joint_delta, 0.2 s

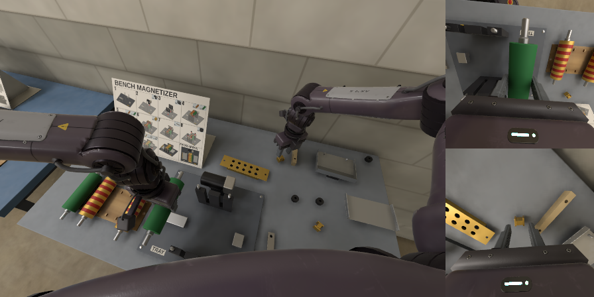R joints 95 43 -127 80 -57 9 113, 529 -314 884, 0 0 -100, 26 -97 0, 37. L joints 109 40 -114 136 -72 2 -22, 319 131 1009, 0 0 -100, 43 91 0, 47. Torso joints 809. Base. Camera 130 -9 1510, 58 -7 -81, -12 -99 0

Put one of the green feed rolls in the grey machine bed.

R499500500500501500500500 L504387541500511527623490 B500500500
